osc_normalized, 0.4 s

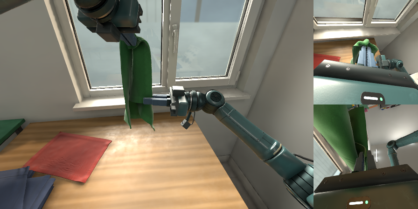R 501 31 1154, 2 100 4, -100 2 0, 10. L 513 70 1326, 81 -21 -55, -24 -97 1, 3. Base. Head 0 32. Camera 119 0 1369, 85 0 -52, 0 -100 0

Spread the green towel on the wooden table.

[-0.003, 0.000, 0.000, 0.000, 0.000, 0.000, 0.90, 0.000, 0.000, 0.000, 0.000, 0.000, 0.000, 1.00, 0.000, 0.000, 0.000, 0.000, 0.000]
